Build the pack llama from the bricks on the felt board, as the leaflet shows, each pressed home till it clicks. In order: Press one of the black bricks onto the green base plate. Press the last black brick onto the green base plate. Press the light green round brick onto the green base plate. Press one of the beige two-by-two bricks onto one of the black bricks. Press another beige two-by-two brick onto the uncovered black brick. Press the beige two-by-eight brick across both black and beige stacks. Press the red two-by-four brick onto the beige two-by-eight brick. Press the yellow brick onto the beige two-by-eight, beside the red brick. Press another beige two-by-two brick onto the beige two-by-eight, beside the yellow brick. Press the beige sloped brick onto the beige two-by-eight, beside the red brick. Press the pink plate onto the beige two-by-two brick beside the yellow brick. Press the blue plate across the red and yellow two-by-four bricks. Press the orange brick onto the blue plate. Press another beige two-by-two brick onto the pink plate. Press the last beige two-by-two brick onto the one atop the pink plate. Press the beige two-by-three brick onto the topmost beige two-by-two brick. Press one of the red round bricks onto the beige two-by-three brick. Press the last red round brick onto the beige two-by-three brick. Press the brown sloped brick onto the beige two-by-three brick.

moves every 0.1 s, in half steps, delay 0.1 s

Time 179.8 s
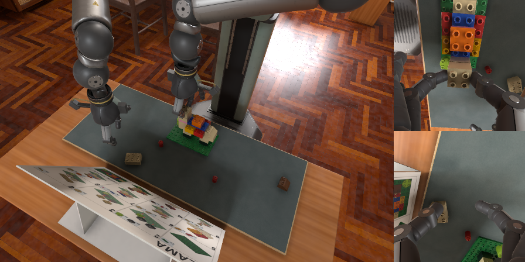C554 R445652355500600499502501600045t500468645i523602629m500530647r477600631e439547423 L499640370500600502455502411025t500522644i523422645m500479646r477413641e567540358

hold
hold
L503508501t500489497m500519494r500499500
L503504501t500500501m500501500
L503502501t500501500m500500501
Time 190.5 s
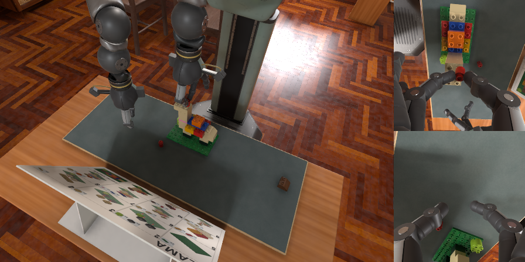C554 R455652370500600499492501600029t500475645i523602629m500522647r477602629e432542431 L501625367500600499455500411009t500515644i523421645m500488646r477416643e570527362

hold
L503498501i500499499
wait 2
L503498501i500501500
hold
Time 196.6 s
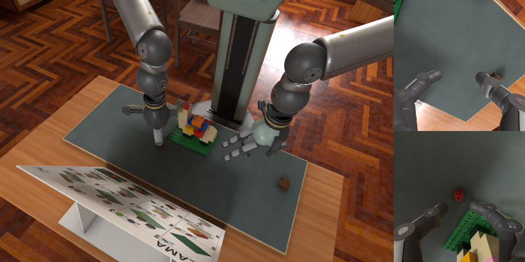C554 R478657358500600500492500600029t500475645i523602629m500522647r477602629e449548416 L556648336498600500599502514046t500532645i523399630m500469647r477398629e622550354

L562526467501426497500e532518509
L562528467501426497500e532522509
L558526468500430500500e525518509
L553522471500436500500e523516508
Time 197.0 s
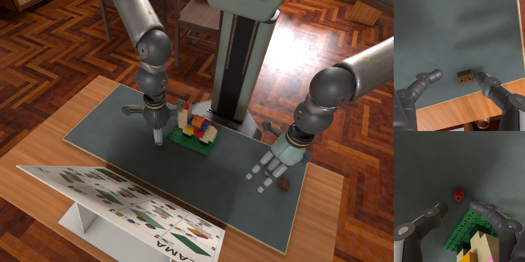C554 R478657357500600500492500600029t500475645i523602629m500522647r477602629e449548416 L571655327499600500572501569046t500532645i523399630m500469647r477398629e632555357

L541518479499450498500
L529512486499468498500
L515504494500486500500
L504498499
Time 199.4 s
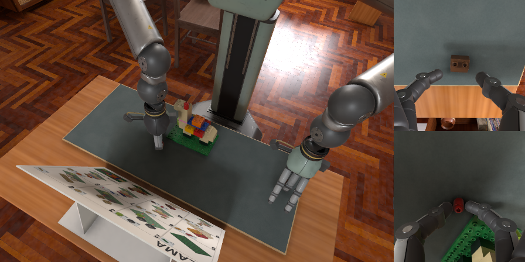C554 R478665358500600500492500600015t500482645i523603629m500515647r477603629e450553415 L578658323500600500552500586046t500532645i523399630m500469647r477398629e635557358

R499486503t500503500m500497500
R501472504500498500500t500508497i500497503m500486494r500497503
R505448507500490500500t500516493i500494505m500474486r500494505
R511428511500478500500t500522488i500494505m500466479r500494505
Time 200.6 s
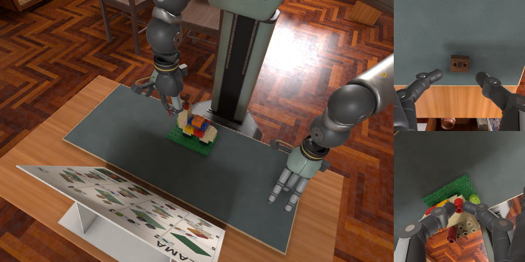C554 R489628365500600499434500575008t500486644i523589640m500512646r477589640e452522424 L578659323500600500552500586046t500532645i523399630m500469647r477398629e635558358

R550454534500454500500i500498501r500497501
R551482536500460500500i500496502r500496502
R536502527500472500500r500496502
R521512515500484500500i500496502r500495503
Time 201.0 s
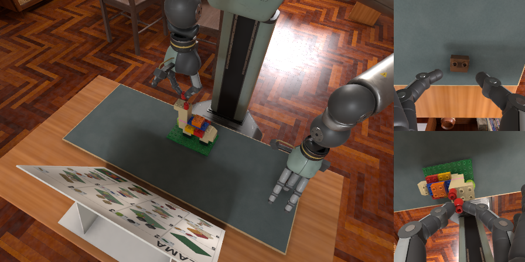C554 R499620371500600500413500550008t500486644i523585642m500512646r477585642e456517425 L578658323500600500552500586046t500532645i523399630m500469647r477398629e635558358

R507510508i500496502
hold
Ri500497501
hold
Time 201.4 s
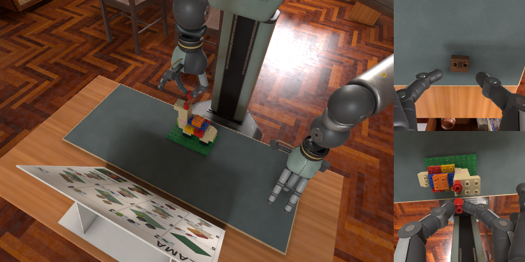C554 R501621372500600500411500546008t500486644i523581644m500512646r477581644e456517425 L578658323500600500552500586046t500532645i523399630m500469647r477398629e635558358

R499500503i500497501
R498502501
R497504499501500502500
R497506499
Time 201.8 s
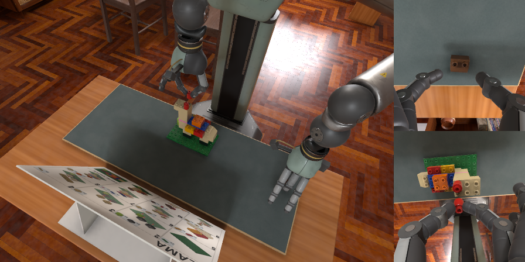C554 R501622372499600500411499546008t500486644i523578645m500512646r477580645e456518424 L578658323500600500552500586046t500532645i523399630m500469647r477398629e635558358

R499506498
R499510498
R498516501
R499518503
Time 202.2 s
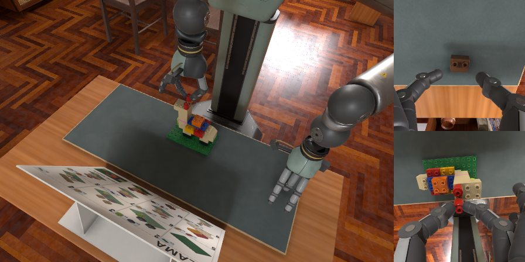C554 R500625371499600500411499546008t500486644i523578645m500512646r477580645e457519423 L578658323500600500552500586046t500532645i523399630m500469647r477398629e635558358

R499516503
R499514503
R499512503
R499508503
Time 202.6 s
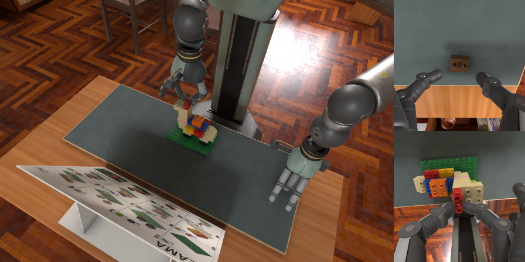C554 R500628371499600500411499546008t500486644i523578645m500512646r477580645e457521422 L578658323500600500552500586046t500532645i523399630m500469647r477398629e635558358

R500508504
hold
R500504504
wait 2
R500506504
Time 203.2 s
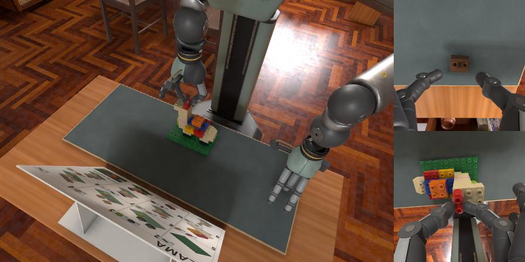C554 R500629371499600500411499546008t500486644i523578645m500512646r477580645e457522422 L578658323500600500552500586046t500532645i523399630m500469647r477398629e635558358

R500508504
R500510504
hold
hold
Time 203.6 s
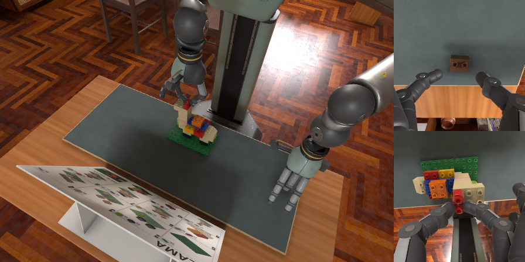C554 R500629371499600500411499546008t500486644i523578645m500512646r477580645e457522421 L578658323500600500552500586046t500532645i523399630m500469647r477398629e635558358

R500506504t500516493m500474487 L497508503
R500502504t500506498m500490497 L496518501t500498500m500502500
R500500504t500499500m500499500 L496526501i500499499m500505499
Rm500501500 L498530501t500492498i500501501m500512497r500504503
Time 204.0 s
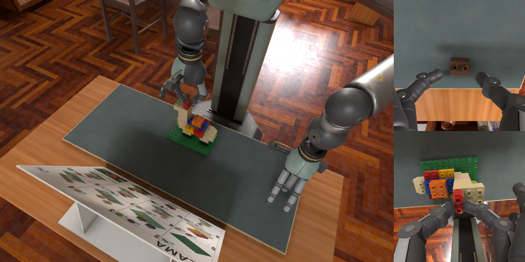C554 R500629371499600500411499546010t500484644i523578645m500513647r477580645e457522422 L577662323500600500552500586043t500532645i523399631m500471647r477398629e634559358

R500500504 L499524503t500498500i500499498m500502500r500499500
R498498505t500500499m500500499 L500514504t500496501m500502501
R496484506t500497500m500502500 L499504503t500494501m500503501
R488472509t500493500i500508496m500508500r500507496 Lt500490500m500509500
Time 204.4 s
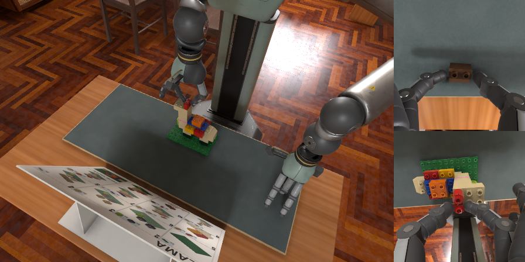C554 R500628371499600500411499546014t500483644i523578645m500514646r477580645e457521422 L577666323500600500552500586033t500527645i523401633m500476647r477397629e633561357

R461464522t500492500i500516491m500508500r500512493 Lt500495500m500505500
R432464535t500495500i500516490r500516489 L499496503t500496499m500505499r500501501
R411474548i500515490r500514489e437478559 L497484503t500488496i500498498m500519493r500505504
R402484552i500510493m500501500r500510492e435482564 L496470506500502500500t500480491i500501501m500531485r500506505
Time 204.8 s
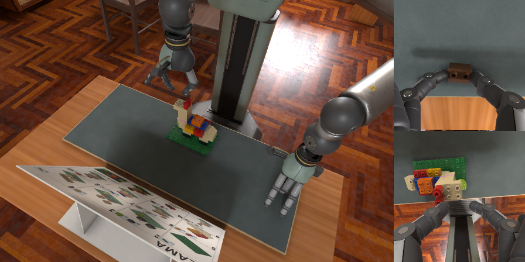C554 R490621376499600500411499546027t500476644i523593637m500522646r477593637e450517428 L577666323500600500552500586028t500524645i523402633m500478647r477397629e634561357

R402488552i500507495r500507495e435490569 L482452514500518500500t500477490i500504503m500534483r500506505
R401488554500500500500i500503497r500504497e438496572 L466438524499538498500t500476490i500505504m500534483r500506505e484466493
R405488553e444498571 L449438533499558498500t500477491i500505504r500506505e472462489
R415490546i500502498e448510564 L438446539499570498500i500505504m500535483r500507505e463468487
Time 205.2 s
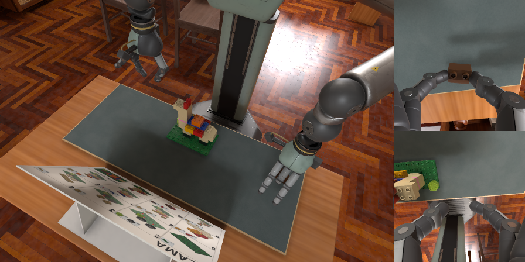C554 R467619388500600500411500546028t500476644i523600632m500522646r477602630e433514448 L571654327500600500572500570025t500522644i523407637m500479646r477405636e632554357

R436494534500500500500i500504496e456522545 L433454542500576500500r500507504e454464486
R459496522i500504496 L433458542500576500500e448452488
R480496510 L433458544500576500500r500506503e440454489
Ri500504496 L433458544500576500500r500507504
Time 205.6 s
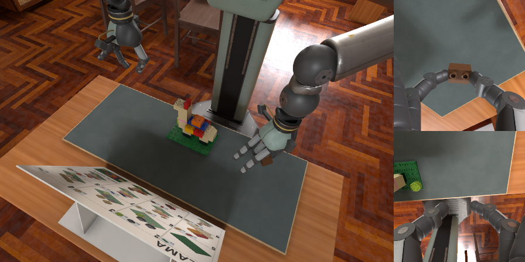C554 R457618393500600500411500546028t500476644i523600632m500522646r477602630e426517456 L557646335500600500596500526025t500522644i523412641m500479646r477413640e624548355

R503498501i500504496 L431458544500578500500
L433458544500576500500r500506503
L433458544500576500500e437466499
L431456544500576500500e434462502
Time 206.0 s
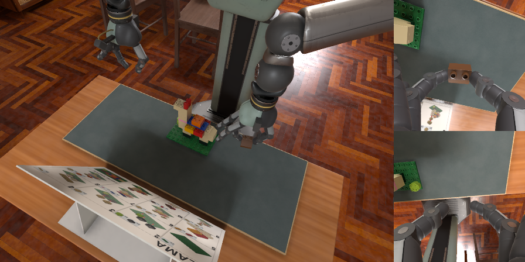C554 R457618393500600500411500546028t500476644i523599632m500522646r477602630e426517456 L541636345500600500593500463025t500522644i523412641m500479646r477420644e610538354

L433458544500576500500e433464505
L433460544500576500500
L433460544500576500500
L431460542500576500500
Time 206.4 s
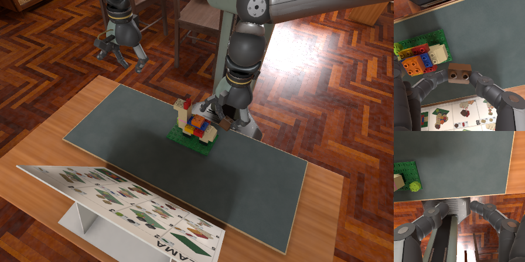C554 R457618393500600500411500546028t500476644i523599632m500522646r477602630e426517456 L526627354500600500557500418025t500522644i523412641m500479646r477421645e596531355

L431464542500576500500
L430468545500576500500e427470522
L428478548500576500500e425470528
L430488547500574500500
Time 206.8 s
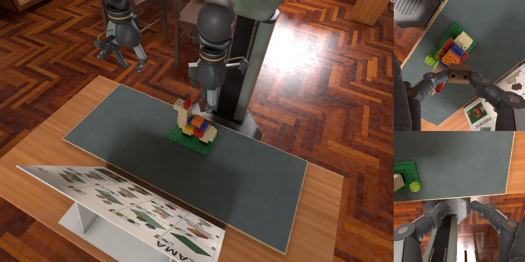C554 R457618393500600500411500546028t500476644i523599632m500522646r477602630e426517456 L510621363500600500504500400025t500522644i523412641m500479646r477421645e580524360

L431496544501570502500
L438502539499564503500
L457508528498546501500
L478512515500526500500
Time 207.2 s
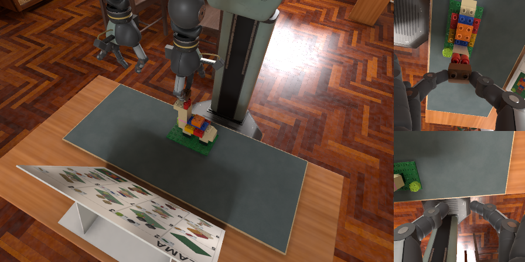C554 R457618394500600500411500546028t500476644i523599632m500522646r477602630e426517456 L497621371500600500459500409025t500522644i523412641m500479646r477421645e567522365

L494508507501512502500
hold
hold
hold
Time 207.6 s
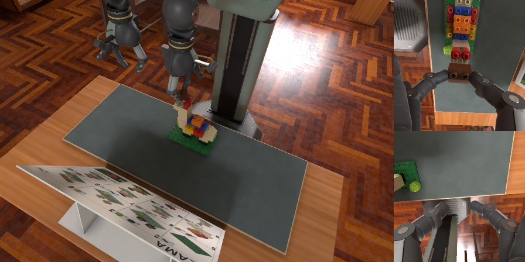C554 R457618393500600500411500546028t500476644i523599632m500522646r477602630e426517456 L496622372499600500454500411025t500522644i523412641m500479646r477421645e566523365

L501500502
hold
hold
R504498500
hold
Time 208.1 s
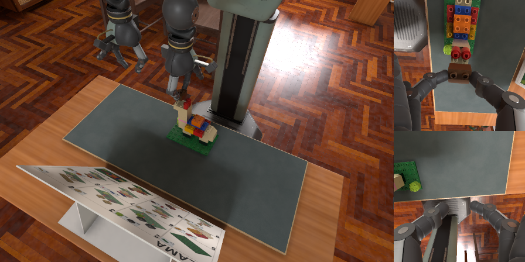C554 R457618393500600500411500546028t500476644i523599632m500522646r477602630e426517456 L496622372499600500454500411025t500522644i523412641m500479646r477421645e566523365

hold
hold
L501502502502500495500
L500508500503500492500
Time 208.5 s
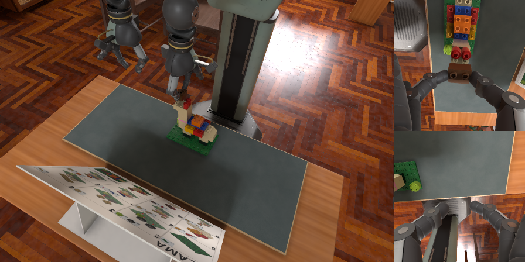C554 R457618393500600500411500546028t500476644i523599632m500522646r477602630e426517456 L496623372501600501454501411025t500522644i523412641m500479646r477421645e565523366

L499514498
L504518499
L506518500500500500500
L504516500
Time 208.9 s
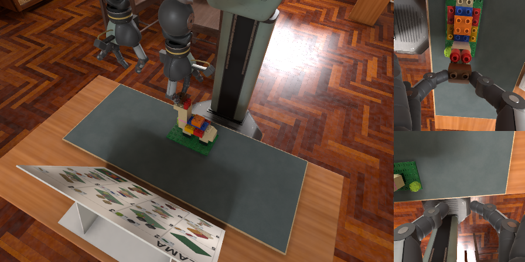C554 R457618393500600500411500546028t500476644i523599632m500522646r477602630e426517456 L496626372503600502455503411025t500522644i523412641m500479646r477421645e563525366

L503514501
L501512502
L503512501
L503512501
